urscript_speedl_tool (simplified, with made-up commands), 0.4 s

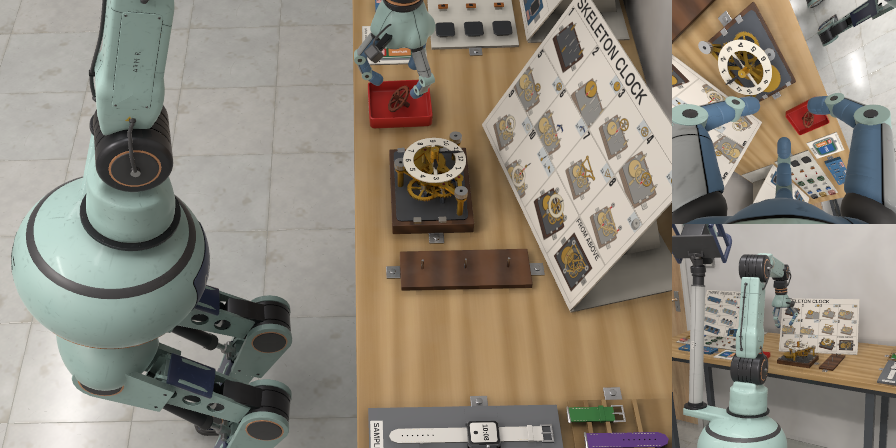R 60 1115 1289, 0 100 0, -50 0 87, 60, tips 0 -38 139, 32 19 140, -33 19 139. Base. Camera 1315, -3 75 66, 100 4 0

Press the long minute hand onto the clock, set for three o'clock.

halt
